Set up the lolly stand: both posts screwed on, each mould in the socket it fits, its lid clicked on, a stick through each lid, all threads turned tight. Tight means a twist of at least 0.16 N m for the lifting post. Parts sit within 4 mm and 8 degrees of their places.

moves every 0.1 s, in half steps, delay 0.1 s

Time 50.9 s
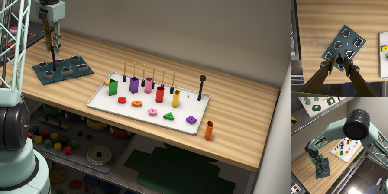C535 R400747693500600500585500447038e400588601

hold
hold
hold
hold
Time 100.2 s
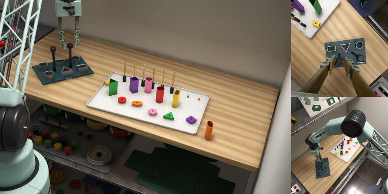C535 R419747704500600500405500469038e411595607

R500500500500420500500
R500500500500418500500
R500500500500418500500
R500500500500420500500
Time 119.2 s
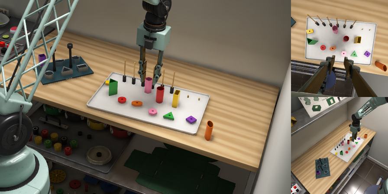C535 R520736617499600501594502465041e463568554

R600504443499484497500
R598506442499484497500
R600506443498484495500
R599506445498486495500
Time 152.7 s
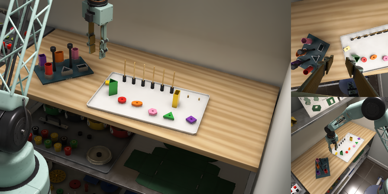C535 R459737669499600502573502432055e432575582

R564536439496538498500
R552542449496532498500
R534546465497522496500
R518544480497510496500
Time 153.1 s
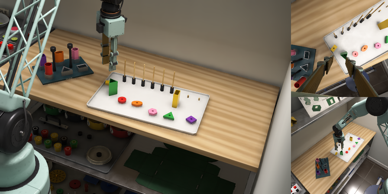C535 R473744656499600501551502414055e441575579

R507536490
R504524497499500497500
R500512500
R499504502500500500500
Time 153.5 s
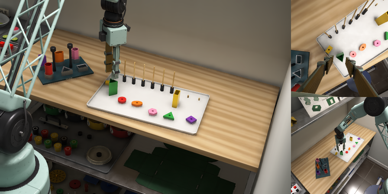C535 R475752653500600500547500412055e444578582

hold
hold
R500522500
R500542500
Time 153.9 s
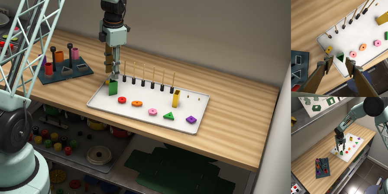C535 R475752653500600500547500412055e444578582

R500556500
R498550499
R500540500
R500526500
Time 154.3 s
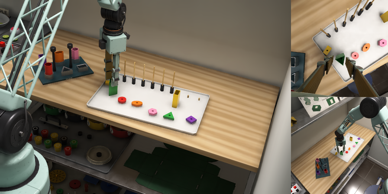C535 R475762653500600500547500412055e447584588

hold
R500502500
hold
R500500500500500500460
R500500500500500500460
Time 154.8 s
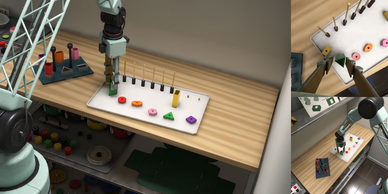C535 R475766653500600500547500412055e447586589

R500500500500500500460
R500500500500500500460
R500500500500500500490
R500500500500500500490
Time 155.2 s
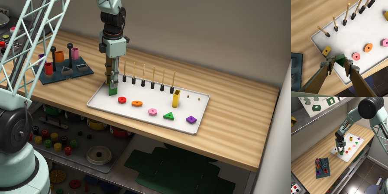C535 R475766653500600500547500412038e447586589

R500500500500500500490
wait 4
R499476502
R494448504
R474426514
R452424528
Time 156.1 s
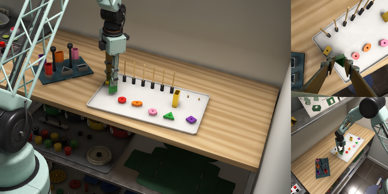C535 R475760653500600501547501412037e446583586

R430436540
R418450548
R412462556
R410468555
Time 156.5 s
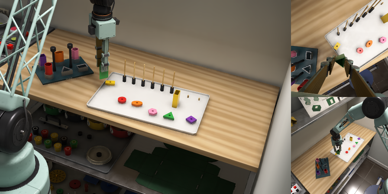C535 R461746661501600500547500412037e434576583

R408476556501498503500
R408482556
R408488556
R409494557
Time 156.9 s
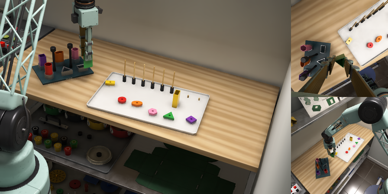C535 R441740673501600499547499412037e422577587

R416502553
R423512546
R438524539
R452532533
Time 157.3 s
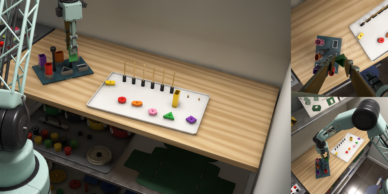C535 R422740684501600499547498412037e412581594

R470538521
R483534512
R493530506
R497520501
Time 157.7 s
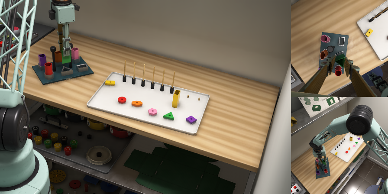C535 R414747690501600499548499412037e409587600

R500508500
hold
hold
hold
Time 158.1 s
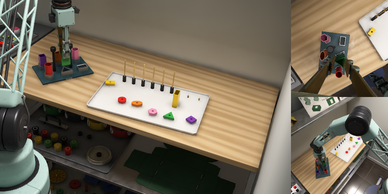C535 R414750690500600500548500412037e409588601

R502514501502498501500
R503528499
R501536498
R499534497
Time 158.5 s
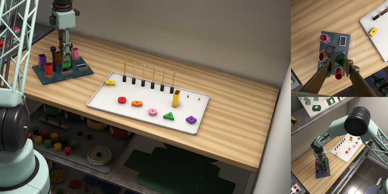C535 R414754690499600501548501412037e409589602

R500536500
R500536500
R500530500
R500522500
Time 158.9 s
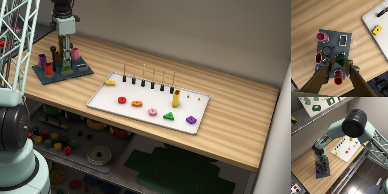C535 R414762690499600501548501412037e409593606

R500510500
hold
hold
R500502500499500502511
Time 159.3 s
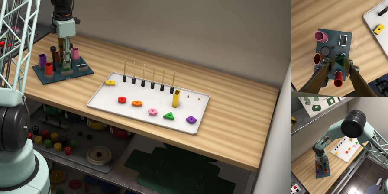C535 R414764689500600501548501412037e409594607

hold
hold
hold
hold
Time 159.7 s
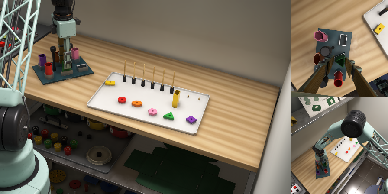C535 R414764689499600501548501412049e410595607

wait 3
R500472500
R503442499
R511414490
R525410481500500500490
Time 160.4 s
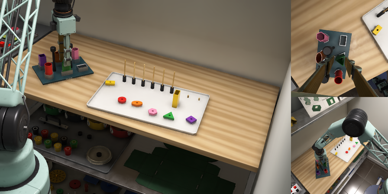C535 R414758689499600501548501412049e410591604

R548420463500496500500
R570440449498490499500
R588464444498486499500
R593476447498484499500
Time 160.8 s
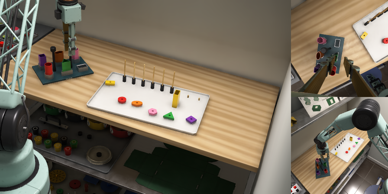C535 R424741682499600502551502414039e414579591

R601486450496484498500
R603492455496484498500
R605498459496484498500
R606498461496484498500
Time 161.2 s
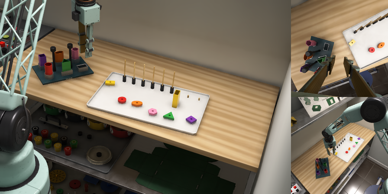C535 R445737671499600502562502421039e426575583

R606500466497484496500
R606500466499484497500
R606502466499484497500
R607504464499484497500
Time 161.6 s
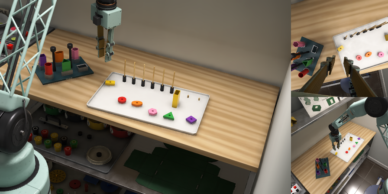C535 R469737664498600501571502430039e438574579

R606504466497484496500
R606504466498484495500
R606504466500484496500
R605502465500484496500
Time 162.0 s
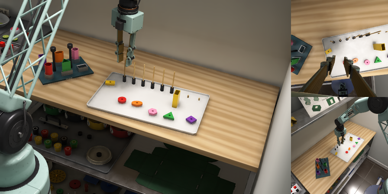C535 R492737656498600501579502439039e451576576

R605504465499484497500
R605504463499484497500
R608504462500484496500
R604506462498484495500
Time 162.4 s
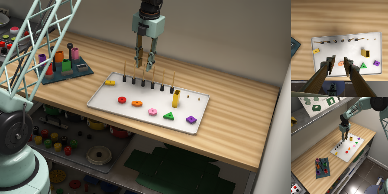C535 R515738649498600501586502450039e464579572

R604510462498484495500
R604516462500484496500
R594526464499486497500
R580536471499486497500
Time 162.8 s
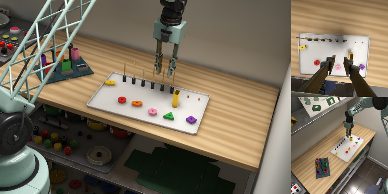C535 R538740640499600501592502461039e476584569

R557546478500490496500
R535548486
R516540494500498496500
R504530500
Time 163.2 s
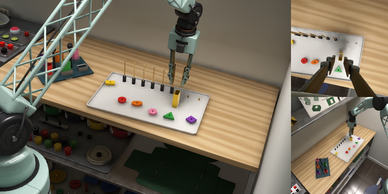C535 R551748635498600501595502468039e487591569

R498514499
hold
hold
hold
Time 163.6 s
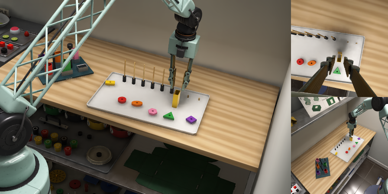C535 R552752635500600500595500468039e488593570

R499522502
R500542500
R500556500
R500550500
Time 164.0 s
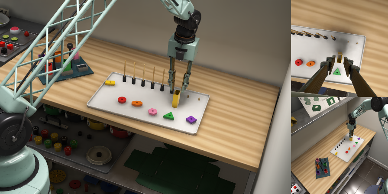C535 R552757635500600500595500468039e489595572

R500540500
R502526501
R500508500
hold
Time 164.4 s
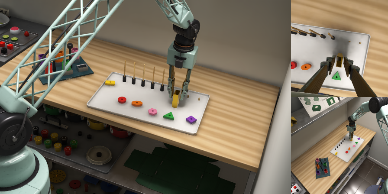C535 R552766635500600500595500468039e492600575

hold
R500500500500500500461
hold
hold
hold
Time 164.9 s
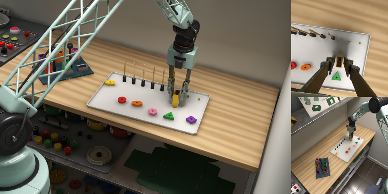C535 R552766635500600500595500468039e492600575

hold
hold
hold
hold
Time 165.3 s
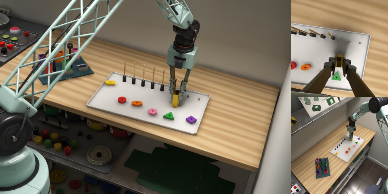C535 R552766635500600500595500468021e492600575

R498474499
R492448503
R472426513500504500500
R448426526498510499500
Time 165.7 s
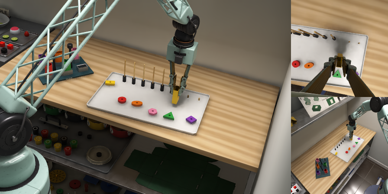C535 R551758636500600501595500468021e489597573

R424436535497514501500
R412454543499516502500
R405472546499518502500
R403480547498518504500
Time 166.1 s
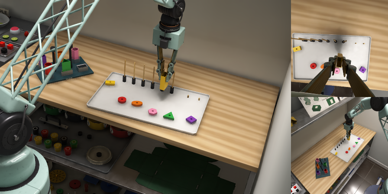C535 R534746644502600500590499457021e476587573

R402484549500516504500
R401486551501516503500
R401488551501518503500
R401488551501518503500
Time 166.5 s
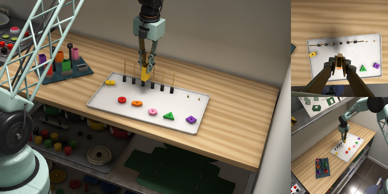C535 R509742656502600500583499444021e460582579

R405490553500516504500
R404490554500516504500
R404492554501516503500
R404492554501518503500
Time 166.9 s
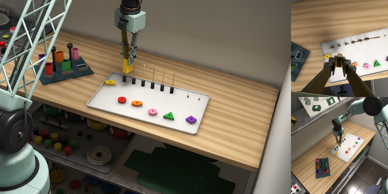C535 R491740666501600499576499435021e451581583

R403492556503518504500
R405494557503516504500
R405494557501516503500
R405496557501516503500
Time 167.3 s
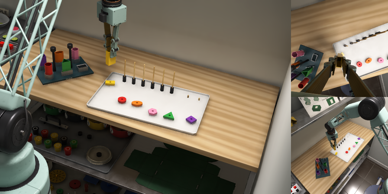C535 R470738678501600500567499426021e439582588

R407500558502516501500
R408502556504516502500
R413510554503516504500
R424518549501514503500
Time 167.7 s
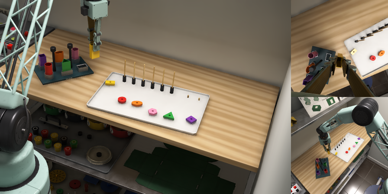C535 R449738690501600500557499418021e428585595

R439530540501512503500
R453536531504510502500
R469538523504506502500
R481536513
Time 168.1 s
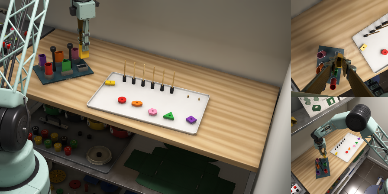C535 R436745698501600499549499413021e421591603

R493528506
R499520502
R500508500
hold
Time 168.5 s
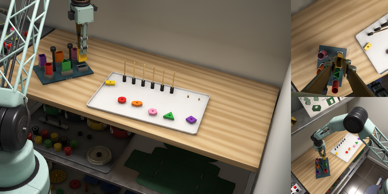C535 R435750699500600500549500413021e420595606

R500500500
hold
R500502500
R500514500
R500526500
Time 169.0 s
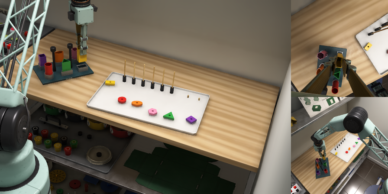C535 R435751699500600500549500413021e420595606

R500534500
R500534500
R500538500
R500538500
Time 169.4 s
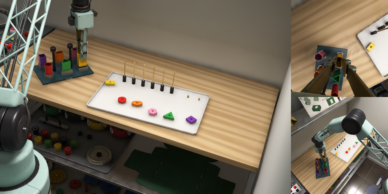C535 R435758699500600500549500413021e421598609

R500530500
R501520498
R500510500
hold
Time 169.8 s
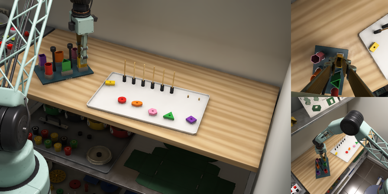C535 R435764699500600500549500413021e421601611

R498502499
hold
R500502500500500500511
hold
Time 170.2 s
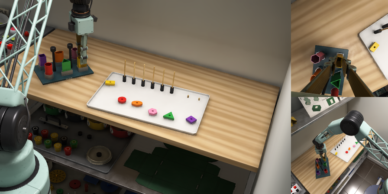C535 R434764699500600500549500413021e421601612

hold
hold
hold
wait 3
R501472498
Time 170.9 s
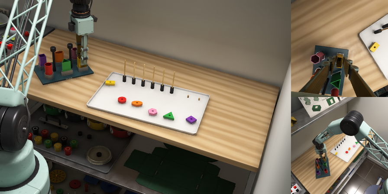C535 R435764699500600500549500413033e421602612

R502440496
R512414488
R527412475500502500512
R549430452499506502500
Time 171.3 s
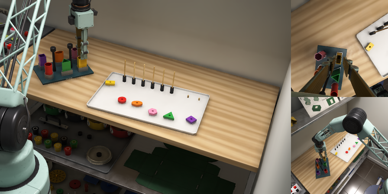C535 R435753698501600501549500413033e421595606

R566454434499512502500
R579480426497516501500
R580490423497516501500
R580498423498516499500
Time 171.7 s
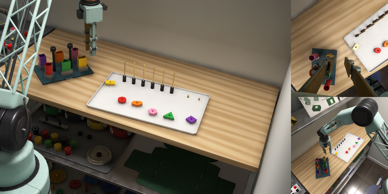C535 R449742685500600501542501409045e428584594

R581502421496516498500
R581504421496516498500
R583508422496518498500
R582512424496518498500
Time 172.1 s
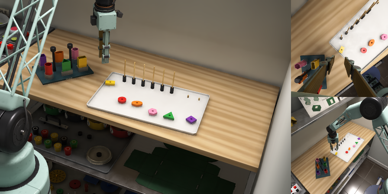C535 R466742669499600502531502405045e437578585

R579518425496516498500
R579524425496516498500
R579530426496516498500
R578536428496516498500
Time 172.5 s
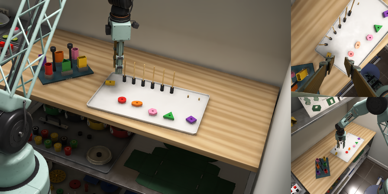C535 R484746652499600501518501402045e448576577

R575540429497516496500
R566546438499516497500
R556554447499514497500
R540556461497510496500
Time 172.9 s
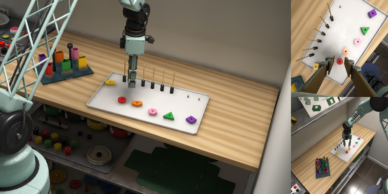C535 R500754637499600501506501400045e460578573

R522552477
R509540491
R504528495
R500512500
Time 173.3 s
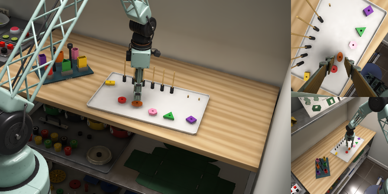C535 R506765631499600500501500400045e467584576

hold
R500500500
hold
R500502500
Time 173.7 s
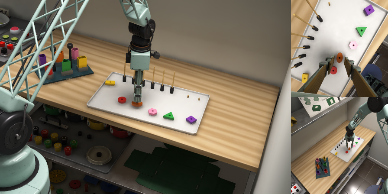C535 R506767631500600500502500400045e467585577

R500514500
R500528500
R500536500
R500534500
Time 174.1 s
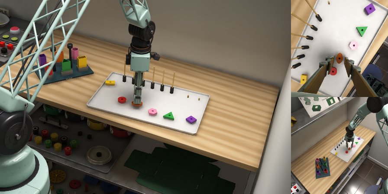C535 R507770631500600500502500400045e469587578

R502524501
R500514500
hold
R500502500
